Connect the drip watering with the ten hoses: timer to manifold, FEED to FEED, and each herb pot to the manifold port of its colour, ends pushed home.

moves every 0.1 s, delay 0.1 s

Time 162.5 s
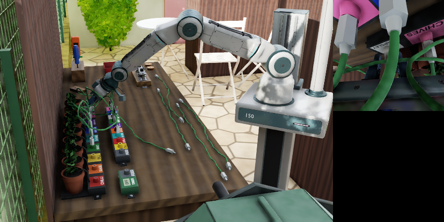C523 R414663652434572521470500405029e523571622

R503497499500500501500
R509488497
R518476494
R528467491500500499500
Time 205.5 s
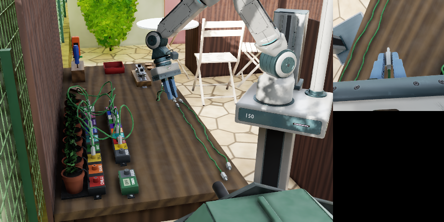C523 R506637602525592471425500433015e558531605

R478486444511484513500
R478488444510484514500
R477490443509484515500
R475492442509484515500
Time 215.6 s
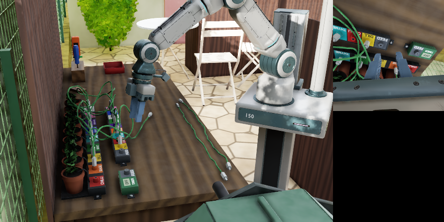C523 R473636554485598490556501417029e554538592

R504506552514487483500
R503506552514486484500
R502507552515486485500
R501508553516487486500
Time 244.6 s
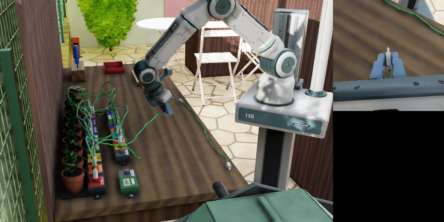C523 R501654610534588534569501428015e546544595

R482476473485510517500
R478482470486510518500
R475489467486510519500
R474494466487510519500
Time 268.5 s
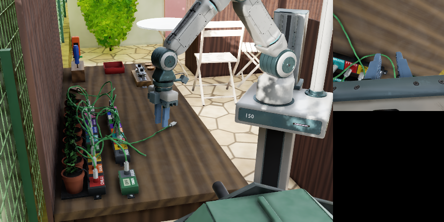C523 R495645562498600499563500423029e558533596

R513500549516487484500
R511500549517487485500
R511502548518487486500
R511503548519487486500
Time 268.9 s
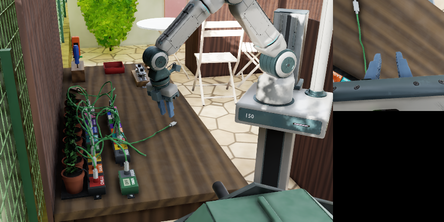C523 R501644582519595523577500436029e554536597

R510505546520487487500
R509507543520487489500
R508510536517489492500
R506512527512492494500
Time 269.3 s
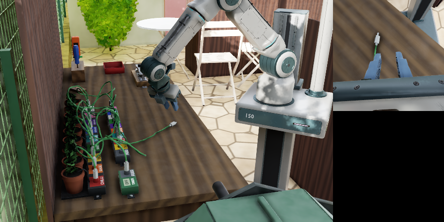C523 R506647602529580552588499452029e550541594

R504510517507495496500
R502505507
hold
hold
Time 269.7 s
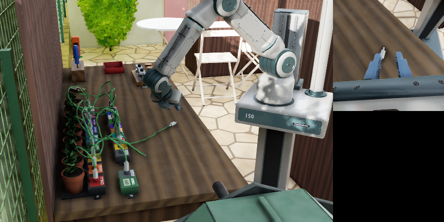C523 R508650610529571564591499459029e548544591

hold
hold
R500509507501503501500
R499518514501507502500
R498525517501512501500
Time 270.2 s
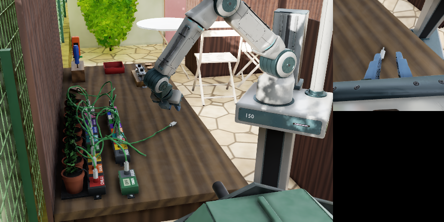C523 R508652611530571563591500458029e547545591

R499527517501516500500
R499528515500516500500
R499527513500513500500
R499523511500508500500
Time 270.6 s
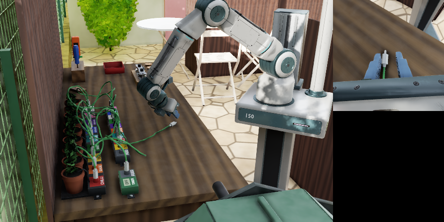C523 R507663618542571557580501440029e539554593

R499520507
R499515504500501500500
R500511502
R500506501
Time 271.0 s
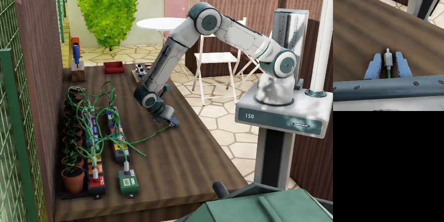C523 R507672621546571554575501434029e534561595

hold
R500500500500500500471
hold
hold
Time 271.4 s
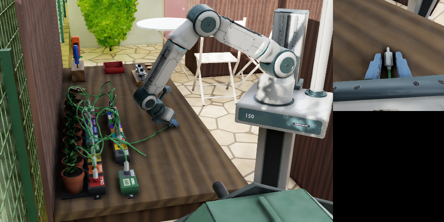C523 R507673621546571554575501434016e533562595

hold
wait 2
R500489500499500501500
R499477498497501502500
R498466493493503505500
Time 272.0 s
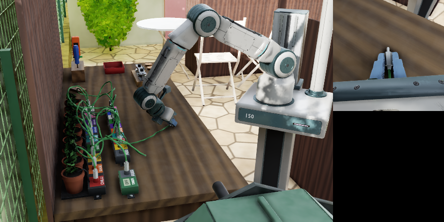C523 R507672621546571553575501434015e534560595

R497461488490506509500
R494459480486508513500
R491461473484509516500
R487467465484509517500
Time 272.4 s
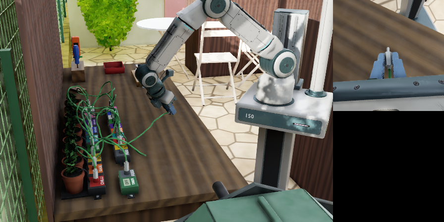C523 R505656616539583539570501429015e543544601

R485474458485510517500
R483483452485510518500
R481488450486509519500
R480492450487509520500
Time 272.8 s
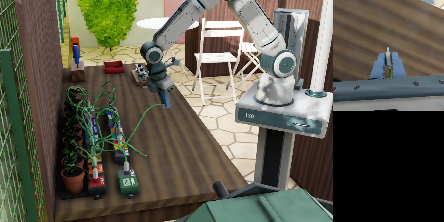C523 R499644599519597515559501419015e555533605

R480496450487509520500
R478498450487509520500
R476499451488509521500
R474500453489510521500
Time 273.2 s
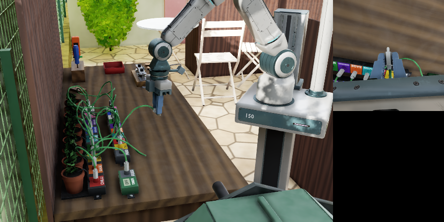C523 R490642578490599496547501412015e561529603

R472500455490510522500
R465501460491509522500
R460503466492509523500
R458510477493509523500
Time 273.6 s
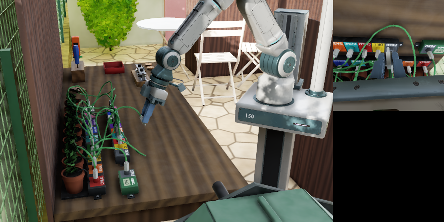C523 R477642559459590485534500406015e563532593

R461517487494509522500
R472524495496507517500
R484528498497504512500
R494526500499502506500
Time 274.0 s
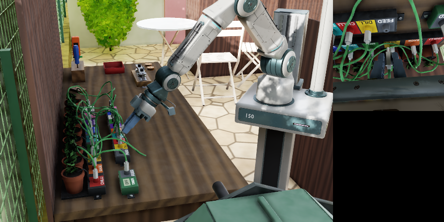C523 R461648552433572485522500402015e561543576

R498521501
R500512501
R500504501
hold
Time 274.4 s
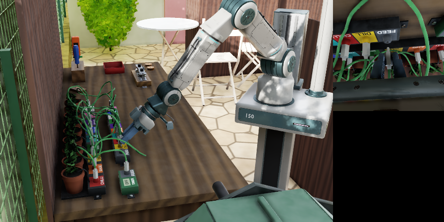C523 R460656551428568485520500402015e558550570

hold
hold
R500502500500500501500
R499504500500499501500
R500506500
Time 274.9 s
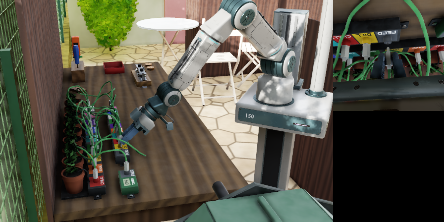C523 R460657551428568485521500402015e558550570

R500506501
R500506500
R500506499
R500506500
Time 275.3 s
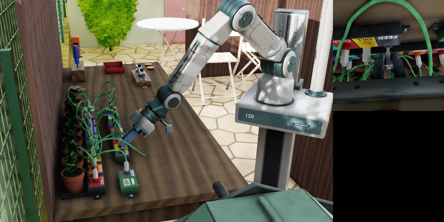C523 R459660552428568485521500402015e557551570

R500507500
R500509500
R499511500
R499512500
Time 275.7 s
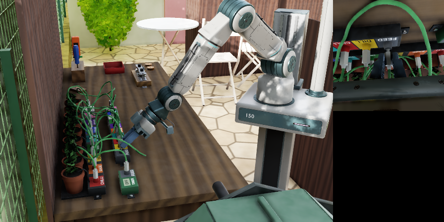C523 R460660551427567484521500402015e556552569

R499513500
R499515500
R499517500
R499519500
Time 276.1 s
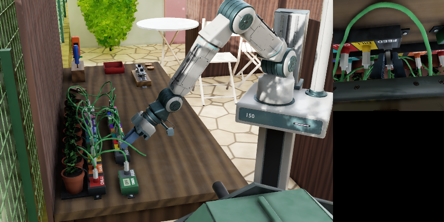C523 R460661551426566484521500402015e556553568

R499521500
R499523500
R499525500
R497503499500500500500
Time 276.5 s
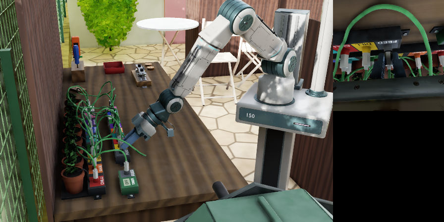C523 R460662551426565484521500402015e556554568

hold
hold
R497502499
hold
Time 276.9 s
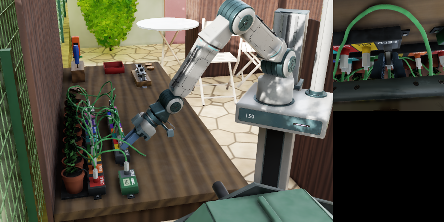C523 R460662551426565484521500402015e556554568

hold
R497500499500500500500
R497498499
hold
hold
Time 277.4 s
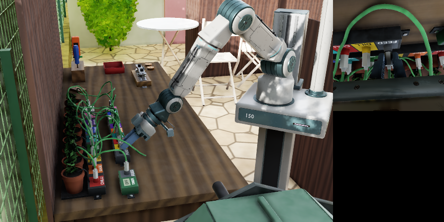C523 R460662551426566484521500402015e556553568

R498499499
R498501499
R498503499
R498506499
R498508499
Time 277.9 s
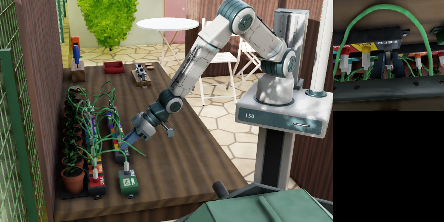C523 R460662551426565484521500402015e556554568

R498511499
R497513499
R497516499
R497518499
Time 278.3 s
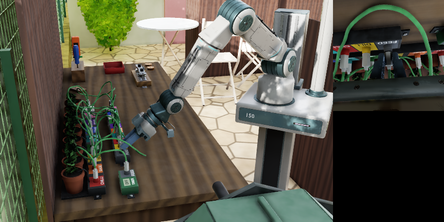C523 R460662551425564483521500402015e556554568

R498502499500500499500
R498502499501500498500
hold
hold
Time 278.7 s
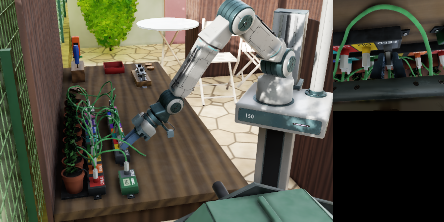C523 R460662551425564484521500402015e556554568

hold
hold
R498503499
R498505499500500499500
R498507499
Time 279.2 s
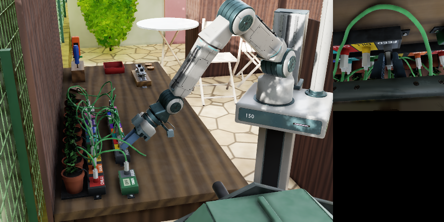C523 R460662551425565484521500402015e556554568

R498510499
R498512499
R498515499
R498517499
